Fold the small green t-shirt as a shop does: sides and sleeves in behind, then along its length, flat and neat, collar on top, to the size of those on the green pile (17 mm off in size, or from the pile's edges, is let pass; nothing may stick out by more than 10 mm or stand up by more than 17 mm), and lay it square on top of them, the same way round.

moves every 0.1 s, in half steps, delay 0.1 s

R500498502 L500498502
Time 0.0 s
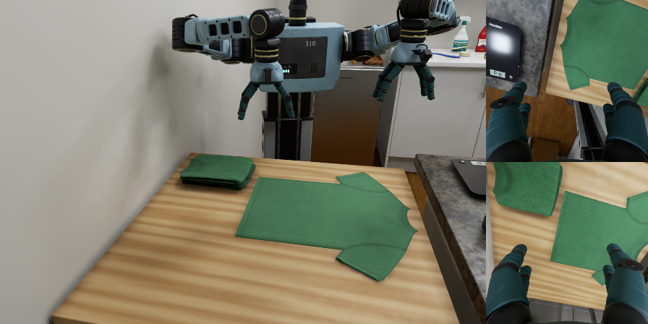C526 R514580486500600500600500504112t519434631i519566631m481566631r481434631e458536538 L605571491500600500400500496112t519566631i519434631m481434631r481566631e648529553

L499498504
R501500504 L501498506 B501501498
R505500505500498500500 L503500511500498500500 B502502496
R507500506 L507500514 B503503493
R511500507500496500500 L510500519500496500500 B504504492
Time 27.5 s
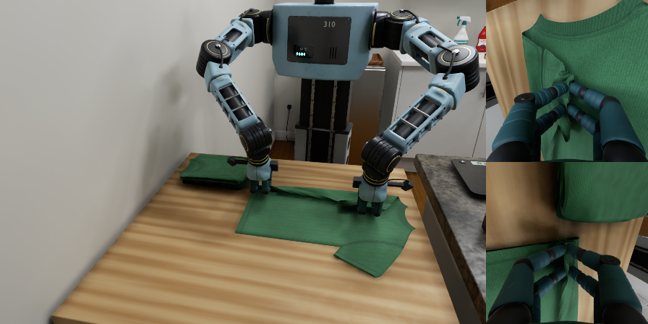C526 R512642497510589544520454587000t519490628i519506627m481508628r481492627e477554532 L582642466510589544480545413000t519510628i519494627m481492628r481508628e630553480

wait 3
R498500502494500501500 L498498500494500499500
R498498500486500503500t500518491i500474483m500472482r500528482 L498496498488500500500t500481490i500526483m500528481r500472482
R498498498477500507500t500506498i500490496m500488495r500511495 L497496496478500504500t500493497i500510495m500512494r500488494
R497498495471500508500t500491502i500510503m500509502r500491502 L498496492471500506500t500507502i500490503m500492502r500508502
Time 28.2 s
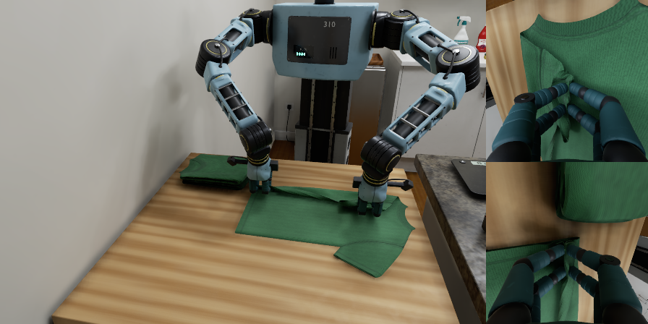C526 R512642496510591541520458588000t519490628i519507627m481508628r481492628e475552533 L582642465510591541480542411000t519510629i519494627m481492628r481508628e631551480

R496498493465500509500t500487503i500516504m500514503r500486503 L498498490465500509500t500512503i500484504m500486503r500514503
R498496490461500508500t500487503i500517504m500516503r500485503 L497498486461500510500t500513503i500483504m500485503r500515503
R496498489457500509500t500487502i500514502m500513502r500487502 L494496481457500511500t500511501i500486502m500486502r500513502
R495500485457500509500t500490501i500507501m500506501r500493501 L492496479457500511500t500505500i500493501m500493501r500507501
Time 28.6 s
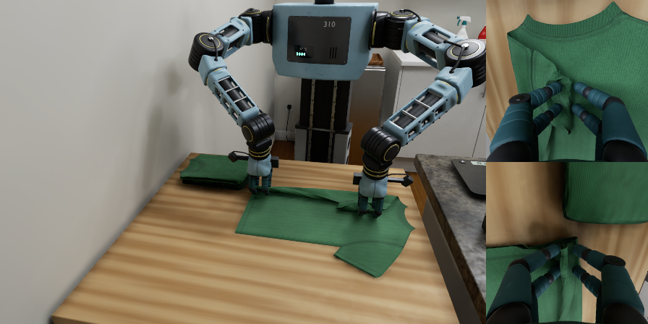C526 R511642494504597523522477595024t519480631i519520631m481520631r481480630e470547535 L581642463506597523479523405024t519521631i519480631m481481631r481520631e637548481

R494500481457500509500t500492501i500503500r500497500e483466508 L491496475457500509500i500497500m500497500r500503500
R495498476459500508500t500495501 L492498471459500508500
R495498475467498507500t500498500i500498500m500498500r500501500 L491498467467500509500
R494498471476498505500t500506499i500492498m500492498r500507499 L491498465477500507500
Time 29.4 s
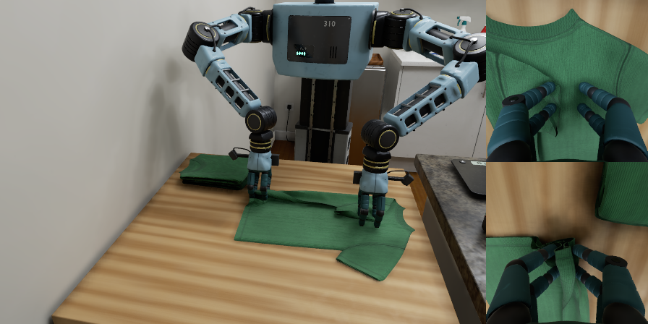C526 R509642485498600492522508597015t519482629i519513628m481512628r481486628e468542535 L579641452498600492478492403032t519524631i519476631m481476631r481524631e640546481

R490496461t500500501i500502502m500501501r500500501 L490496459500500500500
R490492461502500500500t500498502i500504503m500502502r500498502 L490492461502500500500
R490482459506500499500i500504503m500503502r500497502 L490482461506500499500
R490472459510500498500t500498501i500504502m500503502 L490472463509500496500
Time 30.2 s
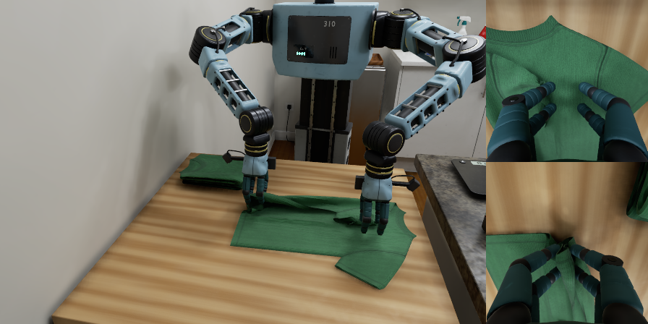C526 R506635472500600499522501598013t519483631i519513630m481513630r481487630e474544532 L576635438500600499478499402032t519524631i519476631m481476631r481524631e632546479

L498490498
hold
Rt500495501i500508501m500508501r500493501
Rt500493501i500511501m500510501r500490501
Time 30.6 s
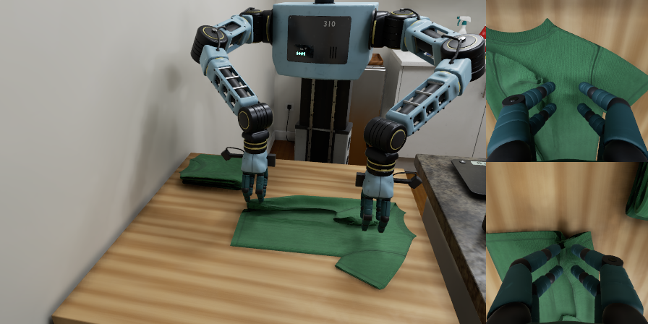C526 R506634470500600500522500598014t519483631i519514630m481514631r481486630e475544532 L575633437500600500478500402032t519524631i519476631m481476631r481524631e631546479

Rt500493500
Ri500506500m500506500
hold
Rt500493500i500507500m500508500r500492500 L502498508
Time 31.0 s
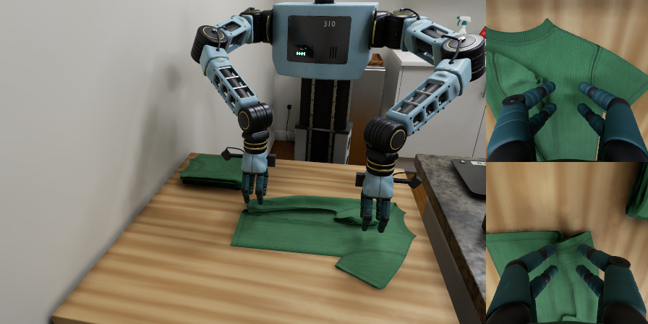C526 R506634470500600500522500598032t519476631i519524631m481523631r481477631e475544532 L575633437500600500478500402032t519524631i519476631m481476631r481524631e631546479

R500502500t500485500i500515500m500515500r500485500 L502498520498500500500
R502504498 L503500534e517490503
R503508495t500491500i500510500 L504500548496500501500e519488502
R503510495 L503502556496500501500
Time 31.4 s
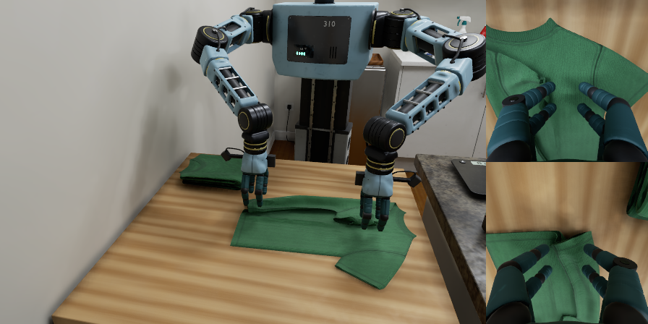C526 R506634470500600500522500598057t519463631i519536631m481536632r481464631e475544531 L576634440500600499478499402032t519524631i519476631m481476631r481524631e634545479

R503512493 L504502560496500501500
R503514495 L504506560496500501500
R501516496 L503508556496500501500
R502516498 L501510553494500501500
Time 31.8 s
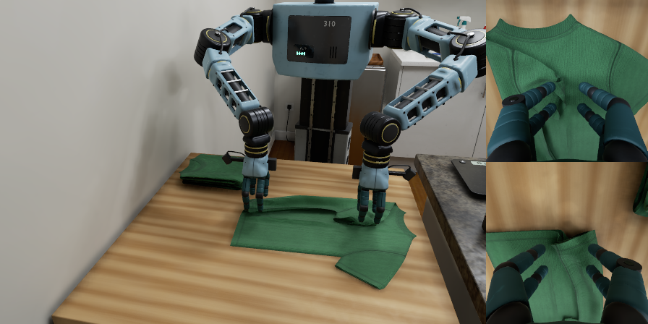C526 R506636469500600500522500598061t519462631i519538631m481538631r481462631e477546531 L576634448500600497478497402032t519524631i519476631m481476631r481524631e637543480

R502516498 L501514547
R502514498 L502520538496500501500
R500514500 L502526530496500501500
R500512500 L500528522
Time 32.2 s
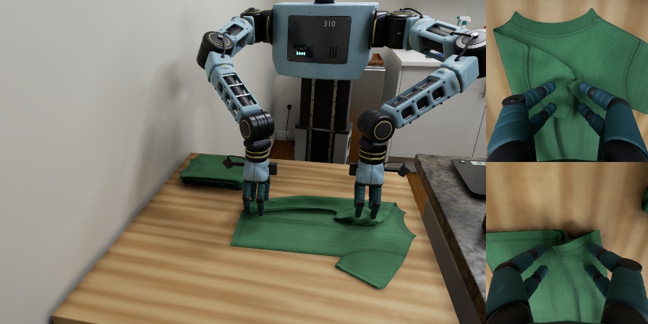C526 R507639468500600500522500598061t519462631i519538631m481538631r481462631e479548530 L577636455499600494478494403032t519524631i519476631m481476631r481524631e640544481

hold
L500510508
hold
L499500504
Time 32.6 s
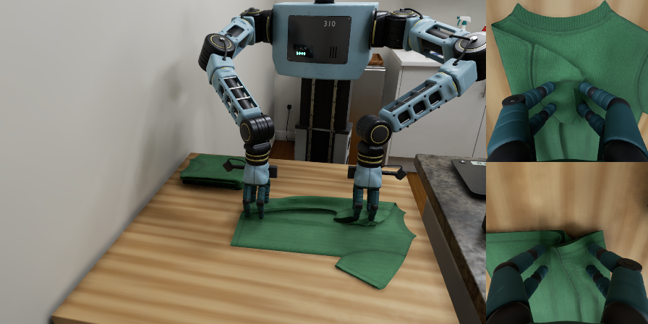C526 R507640467500600500522500598061t519462631i519538631m481538631r481462631e480549530 L577640458499600493478493403032t519524631i519476631m481476631r481524631e640545481

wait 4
R499500504 L500500502
R499502504 L500502502
hold
R498504502 L498504502
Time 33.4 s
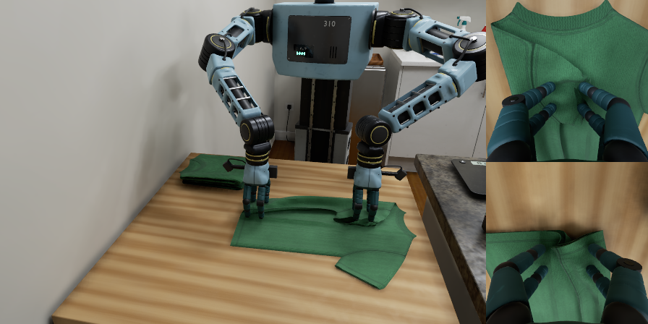C526 R507641468500600500522500598061t519462631i519538631m481538631r481462631e480549530 L577640458499600493478493403032t519524631i519476631m481476631r481524631e640545481

hold
R500504502 L498504502
R501504504
R501504504 L500502502
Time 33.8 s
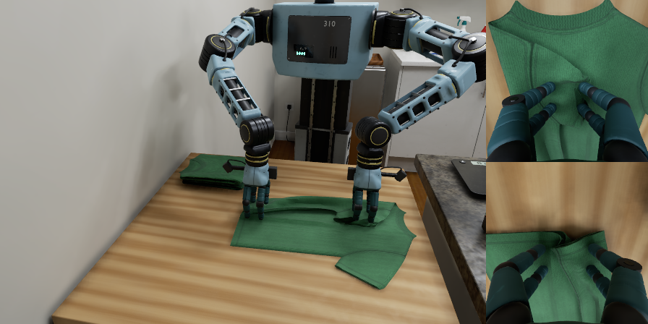C526 R507641467500600500522500598061t519462631i519538631m481538631r481462631e480550530 L577641458499600493478493403032t519524631i519476631m481476631r481524631e639546481

L500502502
R498502502 L500502502
R498504502 L498504502
L498504502
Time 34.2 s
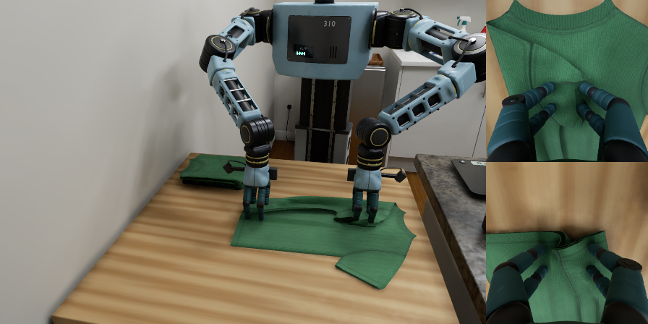C526 R507642468500600500522500598061t519462631i519538631m481538631r481462631e480550530 L577642458499600493478493403032t519524631i519476631m481476631r481524631e639546481

L498504502
hold
L500502502
hold
hold
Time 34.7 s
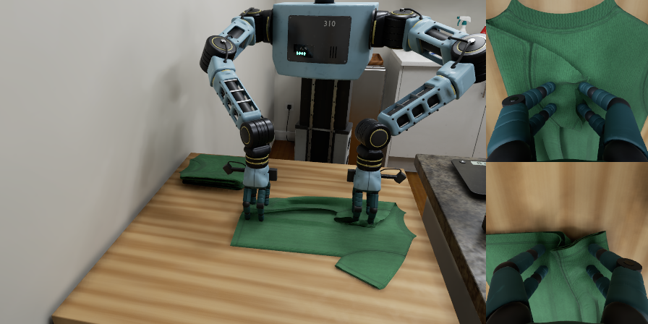C526 R507642468500600500522500598061t519462631i519538631m481538631r481462631e481551530 L577642458499600493478493403032t519524631i519476631m481476631r481524631e639546481

hold
Rm500501499
R500500502 Lt500499500
R500502502 L500502502
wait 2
Rm500500501
hold
R499502504t500497500i500503500m500502501r500497500 Lt500503500i500497501m500497500r500502500
R499502506i500504500m500503501 L498502498t500504500
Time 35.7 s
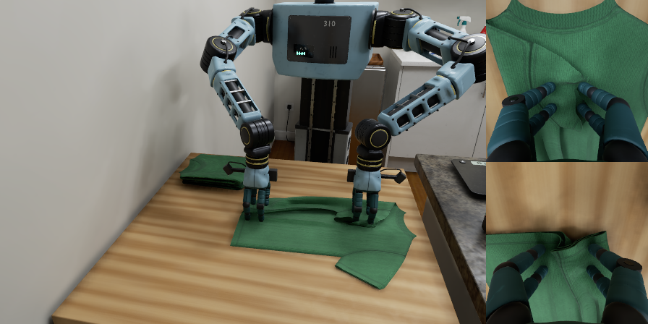C526 R507643468500600500522500598062t519461631i519539631m481539631r481462631e481551530 L577642458499600493478493403032t519524631i519476631m481476631r481525631e639547481

R500502508t500495500i500507500m500506500r500495500 L497502496t500507500i500494501m500494500r500505500
R500502510t500497500i500507500m500507500 L497502495i500493500m500493500r500504500
R500502510t500495500i500509500m500509500r500495500 L499502494t500506500i500491500m500491500r500505500
R502500510i500507499m500509500r500496500 L499502496t500503500i500491500m500492500
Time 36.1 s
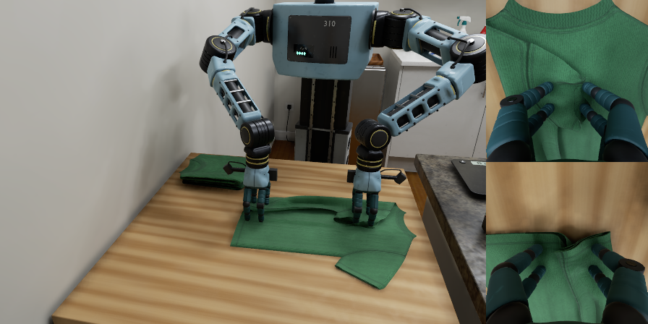C526 R507643469500600500522500598073t519456631i519545631m481544631r481457631e480551530 L576642457499600493478493403043t519531631i519471631m481471631r481529631e638547481

R502502510t500495500i500508499m500510499r500494500 L499502496t500504500i500490500m500490500r500505500
R502502512i500507499m500509499 L499500496t500502500i500491500
R502502512t500495500i500508499m500509499r500494500 L499500496t500504500i500489500m500490500r500506500
R502500512m500508499r500496500 L499502496
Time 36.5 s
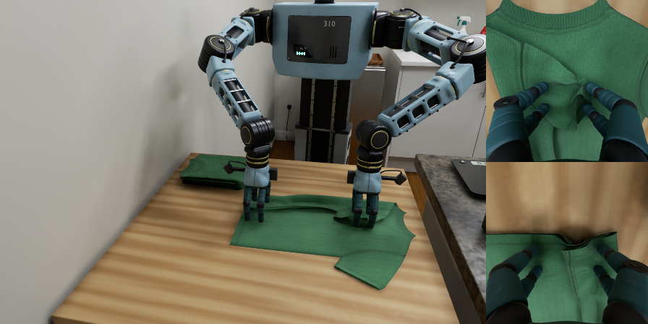C526 R507643470500600500522500598085t519452631i519553630m481552631r481452631e479550530 L576642456499600493478493403055t519534631i519463631m481463631r481533631e638547481

R500500510t500495500i500507500m500508499r500495500 L497502495t500505500i500490500m500491500r500506500
R500502510i500504500m500507499r500496500 L497502495
R500502510t500495500i500505500m500507499r500494500 L497500496t500505500i500491499m500493500r500505500
R502502510 L499500496r500504500
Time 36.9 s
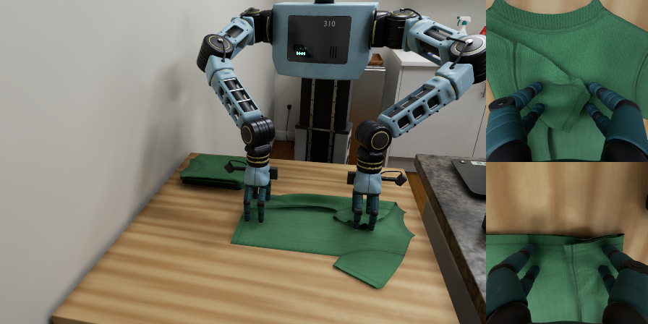C526 R508643471500600500522500598096t519447631i519559630m481559630r481447631e478550531 L576642454499600493478493403067t519539631i519456631m481455631r481539631e637547481

R502502510t500494500i500505501m500507500r500494500 L499502496t500505500i500492499m500494500r500505500
R500502510m500505500r500494500 L499502494i500494500r500504500
R500502510t500496499i500502500m500503500r500495499 Li500496500m500497500
Rt500497499r500496499 L498500498i500499501m500499501
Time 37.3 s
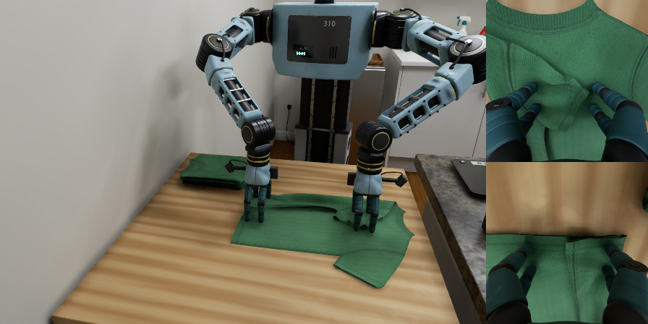C526 R508643472500600500522500598105t519441631i519562631m481564630r481441631e478549531 L576642453499600493478493403077t519544631i519450630m481451630r481543631e637547481

Rt500501500i500498501m500496501r500502500 Li500501501m500501501
Rt500508502i500489503m500487503r500512502 Li500502501m500502501
Rt500513502i500482504m500480504r500519503 L500502502i500503501m500504501
Rt500510502i500485503m500483504r500515503 Li500504501m500504500
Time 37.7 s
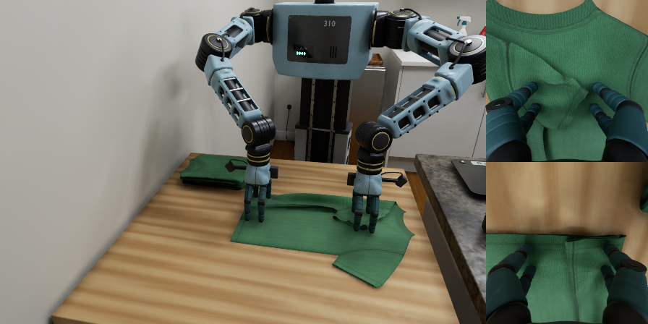C526 R508643473500600501522499598095t519446632i519557632m481557632r481448632e477549531 L575642453499600493478493403077t519544631i519451631m481451631r481544631e637547480

Rt500505500i500490501m500489501r500508500 Li500505500m500505500
Ri500496500m500496500r500501500 Li500505500m500505500
Rt500498499i500500499m500499499r500497499 Li500505500m500505500
Rt500499499 Li500505500
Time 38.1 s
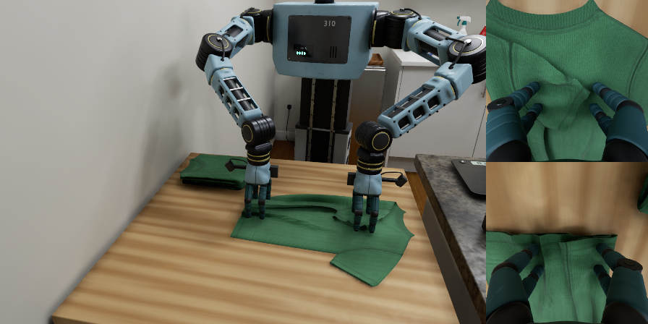C526 R508643473500600501522499598084t519451632i519551633m481551632r481454633e478549531 L576642453499600494478493403074t519544631i519454631m481454631r481544631e637547480

Ri500500499r500498499 Lm500504500
Rm500500499r500498499 Lm500504500
Li500504501
R500502502496500501500 L500500500496500501500
R501498504488500502500m500499500 L500500500491500504500m500503501
R499494506478502504500 L500498502485500505500
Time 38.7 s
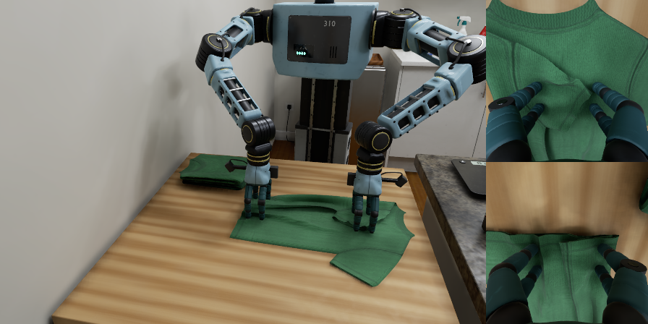C526 R508643473500600500522500598086t519450631i519552632m481552631r481452632e477549531 L575642453499600493478493403071t519544631i519457631m481457631r481544631e637547481

R500494508471502506500 L501498506481502506500i500502500
R502498512469500506500t500493499i500504499m500504500r500492499 L502498510479502506500
R503504516476500505500t500491500i500508499m500508500r500490499 L502502512m500501500
R504508520i500509499m500509500 L503506516488500502500
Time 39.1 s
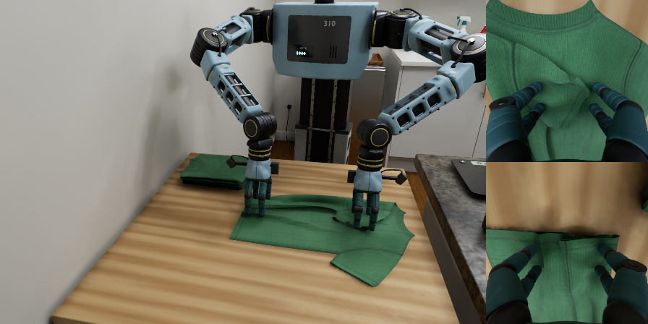C526 R508641473497599486522514596089t519447631i519552631m481553631r481448632e473544533 L576641454496599484478484404070t519544631i519458631m481458631r481544631e640546481

R505512524t500496500i500510499m500509500 L504508520m500499500
R504512530i500509499m500509499 L505508524i500498500m500497500
R505512534496502501500 L506508529498502500500i500495501m500495500
R506512538m500508498 L507508533i500493501m500493500
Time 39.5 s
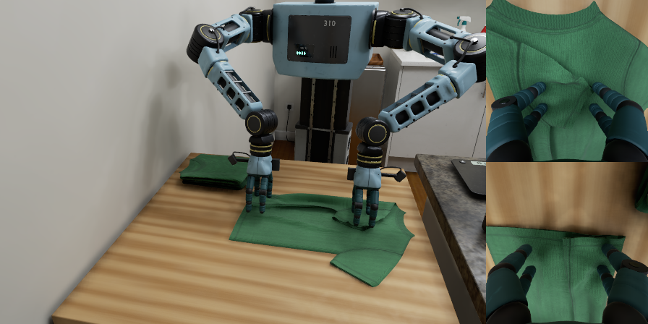C526 R509641476497599484522516596102t519441631i519560631m481557632r481442631e471543534 L576641456495598481478481404065t519544631i519463631m481462631r481544631e642546482

R506510540 L507508535i500491501m500492500
R506510542 L510508537i500490500m500491500
R506510542i500502500 L510510537i500488500m500491500
R507512544496502501500i500501500m500503499 L510510539i500487500m500491500
